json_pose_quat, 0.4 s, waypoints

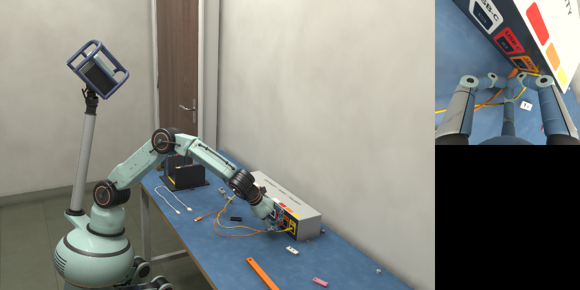R 372 -602 840, 54 -26 -80, -3 -96 30, 0, tips 0 -8 134, 6 3 132, -6 7 135. Base. Camera -724 -1490 1669, 62 71 -34, 76 -65 2
{"arm": {"position": [0.372, -0.602, 0.840], "rotation": [0.147, 0.948, 0.030, 0.280], "gripper": 0.000, "thumb": [0.000, -0.008, 0.134], "index": [0.006, 0.003, 0.132], "middle": [-0.006, 0.007, 0.135]}, "base": [0.000, 0.000, 0.000]}

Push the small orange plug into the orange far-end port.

{"arm": {"position": [0.378, -0.603, 0.840], "rotation": [0.147, 0.948, 0.030, 0.281], "gripper": 0.009, "thumb": [0.000, 0.009, 0.120], "index": [-0.012, -0.007, 0.115], "middle": [0.014, -0.009, 0.113]}}
